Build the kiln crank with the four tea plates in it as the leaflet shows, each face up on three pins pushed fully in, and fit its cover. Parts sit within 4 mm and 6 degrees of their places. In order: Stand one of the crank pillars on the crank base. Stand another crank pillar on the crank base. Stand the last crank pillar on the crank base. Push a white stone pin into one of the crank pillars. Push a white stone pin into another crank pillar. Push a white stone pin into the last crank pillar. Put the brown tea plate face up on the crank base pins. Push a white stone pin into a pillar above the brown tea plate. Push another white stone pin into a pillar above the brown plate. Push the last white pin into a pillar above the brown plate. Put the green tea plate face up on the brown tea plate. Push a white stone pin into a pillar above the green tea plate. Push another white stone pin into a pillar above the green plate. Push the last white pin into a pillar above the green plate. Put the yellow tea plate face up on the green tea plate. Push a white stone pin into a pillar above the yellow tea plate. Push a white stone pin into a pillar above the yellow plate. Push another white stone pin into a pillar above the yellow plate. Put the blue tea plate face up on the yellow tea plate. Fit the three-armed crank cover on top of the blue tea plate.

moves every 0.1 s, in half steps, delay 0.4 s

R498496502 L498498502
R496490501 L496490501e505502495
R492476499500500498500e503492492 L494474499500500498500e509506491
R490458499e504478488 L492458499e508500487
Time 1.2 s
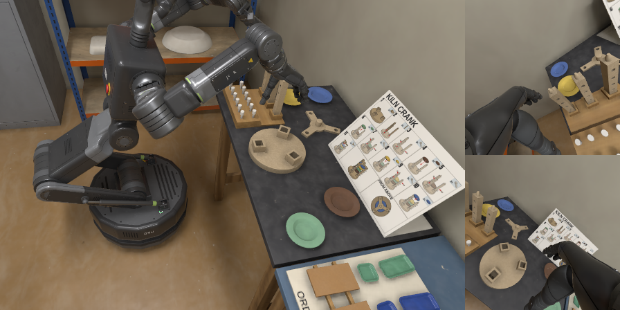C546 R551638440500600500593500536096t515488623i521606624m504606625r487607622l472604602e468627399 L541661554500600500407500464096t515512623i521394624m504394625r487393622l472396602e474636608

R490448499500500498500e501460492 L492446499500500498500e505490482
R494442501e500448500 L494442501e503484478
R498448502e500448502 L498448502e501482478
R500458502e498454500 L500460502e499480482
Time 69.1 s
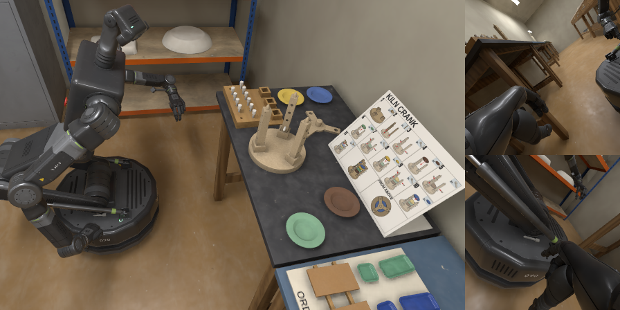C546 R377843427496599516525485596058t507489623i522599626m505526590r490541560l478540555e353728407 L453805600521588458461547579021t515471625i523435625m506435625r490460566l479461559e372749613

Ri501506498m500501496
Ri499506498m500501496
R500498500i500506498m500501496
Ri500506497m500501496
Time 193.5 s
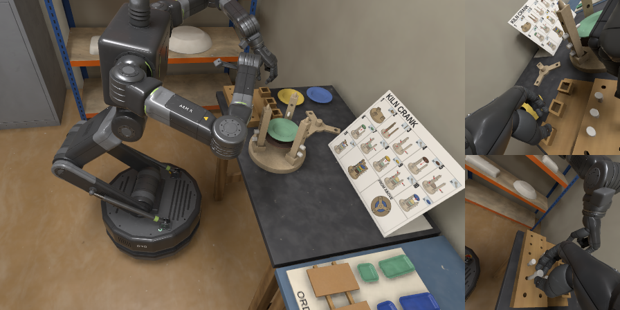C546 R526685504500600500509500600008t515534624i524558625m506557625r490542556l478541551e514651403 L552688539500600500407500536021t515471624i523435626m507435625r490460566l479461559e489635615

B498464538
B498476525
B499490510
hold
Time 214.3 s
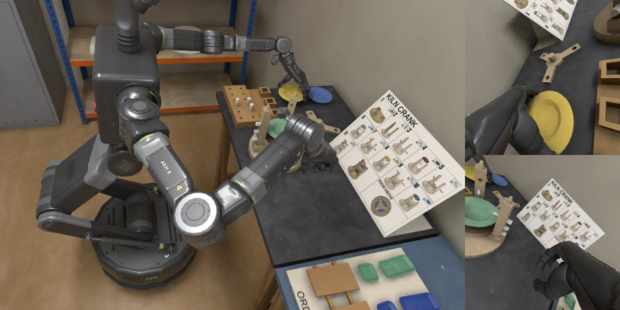C546 R574668398500600500588500548020t515529624i524564626m506564626r490541566l478539559e498642335 L591708549500600500415500552096t516519619i521385619m504387622r487392621l472395602e495659555

L500400413498494500500
L495404408500494500500
L488410403500494500500
L482416400500494500500e512454469
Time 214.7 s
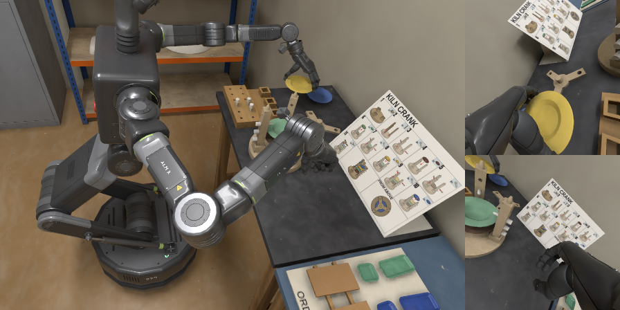C546 R574668398500600500588500548020t515529624i524564626m506564626r490541566l478539559e498642335 L593686536500600500413500549096t516519619i521385619m504388622r487392621l472395602e497650555

L474422397500494500500
L467428394500492500500
L459442393500492500500
L451454392498492500500
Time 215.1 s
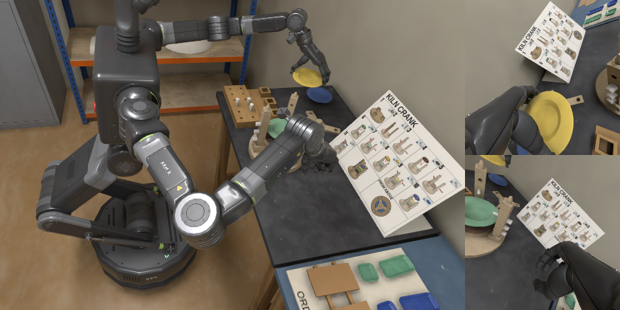C546 R574668398500600500588500548020t515529624i524564626m506564626r490541566l478539559e498642335 L592666516500600500411500545096t515520618i521386619m504388622r487392621l472395602e501641549

L441470393498490500500
L432488397500492500500e508484473
L430506407500492500500
L440520427500494502500
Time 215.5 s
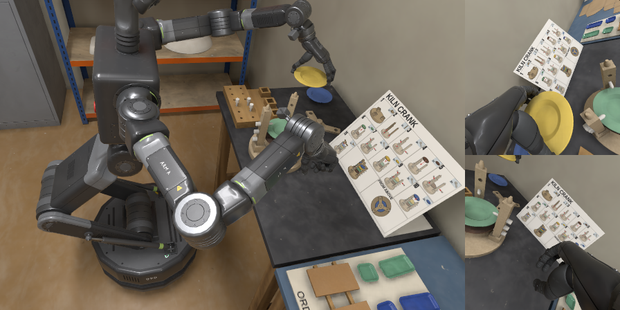C546 R574668398500600500588500548020t515529624i524564626m506564626r490541566l478539559e498642335 L586651492500600500408500540096t515520618i521386619m504388622r487392621l472395602e503633542

L454524451500496502500
L471520474
L485512490t499494502i499511504m501505501r501503501
L494504499498500500500
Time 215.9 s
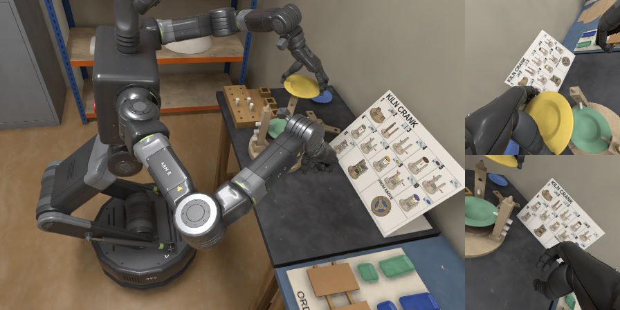C546 R574668398500600500588500548020t515529624i524564626m506564626r490541566l478539559e498642335 L572649469501600500406501533096t515520618i521386619m504388622r487392621l472395602e505630537

hold
hold
hold
hold
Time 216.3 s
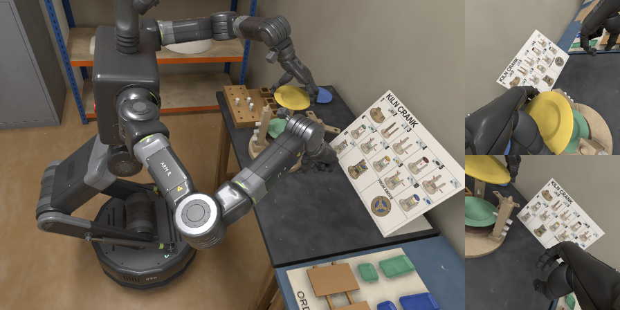C546 R574668398500600500588500548020t515529624i524564626m506564626r490541566l478539559e499642335 L566653462500600500405500531096t515520618i521386619m504388622r487392621l472395602e506632535

hold
L497496504
hold
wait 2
L498500502
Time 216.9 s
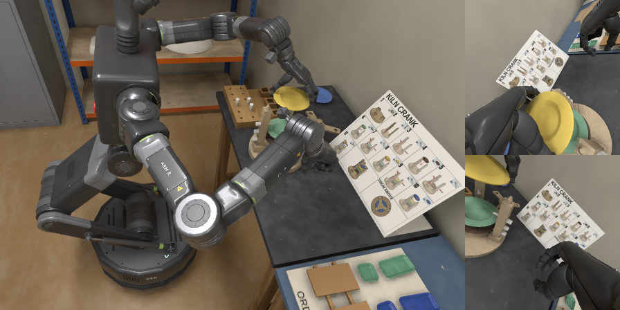C546 R574668398500600500588500548020t515529624i524564626m506564626r490541566l478539559e498642335 L566654462500600500405500531096t515520618i521386619m504388622r488392621l472395602e506633535

L498506502
L498514502498500498500
L500520502496500497500
L500528502
L498534502498500500500t500493502i498510504
L498542502
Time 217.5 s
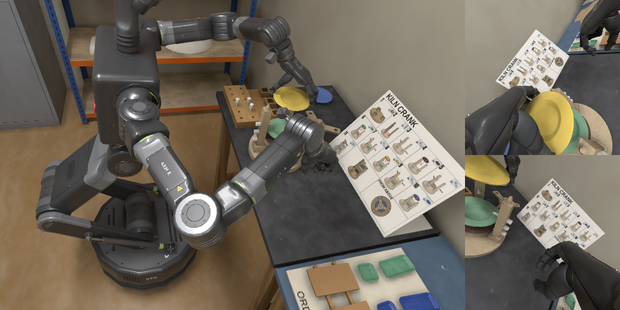C546 R574668398500600500588500548020t515529624i524564626m506564626r490541566l478539559e498642335 L566654462500600500405500531096t515520618i521386619m504388622r488392621l472395602e506633535

L498548502
L498552502e497526508
L498554502e497524506
L498546502
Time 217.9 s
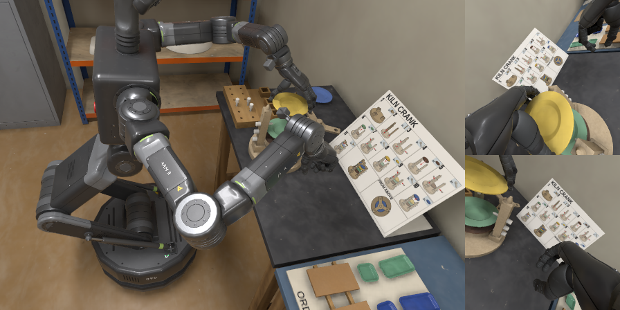C546 R574668398500600500588500548020t515529624i524564626m506564626r490541566l478539559e498642335 L566661462501600498405502531096t515520618i521386619m504388622r488392621l472395602e506638537

L496534501
L498522502
L498514502
L498508502t498494502i499511504r500503501
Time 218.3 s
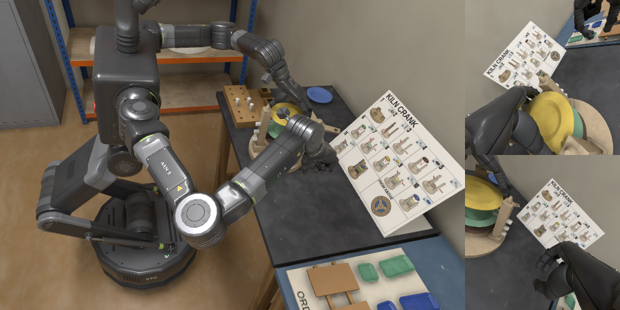C546 R574667398500600500588500548020t515529624i524564626m506564626r490541566l478539559e498642335 L566673462501600498405502531096t516520618i521386620m504388622r488393621l472395602e505644539

L498504502
hold
hold
hold
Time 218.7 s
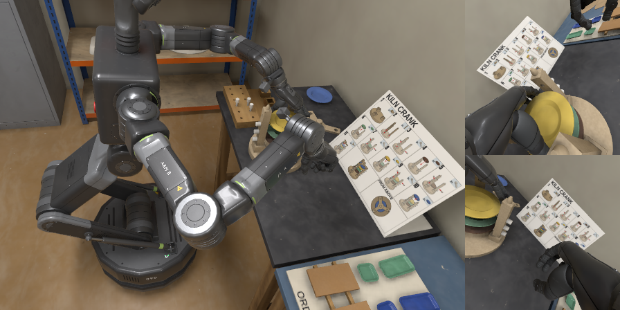C546 R574668398500600500588500548020t515529624i524564626m506564626r490541566l478539559e498642335 L566679462501600498405502531096t516520618i521386620m504388622r488393621l472395602e505648539

L498498502t498496501i500505502m500502500r500501500
L498500502t499500500i500500501m500500501r500499500
Lt500501499i500499499m500499499l500499499
Lt500502499i500499499m500499499r500498499l500498499
Lt499502499i500497498m500498498r500498499l500497498
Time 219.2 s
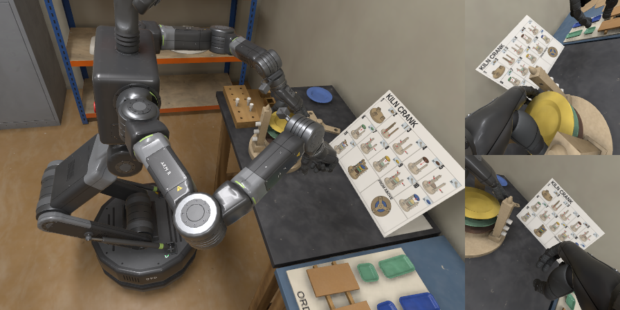C546 R574668398500600500588500548020t515529624i524564626m506564626r490541566l478539559e498642335 L566680462501600498405501531096t516521618i521386620m504388622r487393621l472395602e505648539

Lt501503498i500498498m500497498r500497498l500497498
L498492502t505505496i500495496m500492495r500493495l501494496
L496484501t499504497i500497497r500489492l500489491
L496470501t497501499r500490493
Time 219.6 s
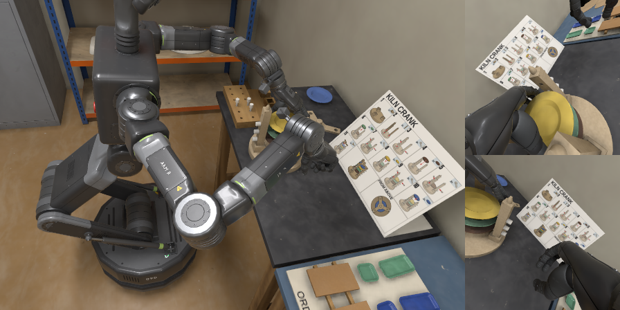C546 R574668398500600500588500548020t515529624i524564626m506564626r490541566l478539559e498642335 L566680462501600498405502531096t516523617i521384619m504387622r487391621l472394601e505648539

L498454502
L498434502
L498418500
L496414499
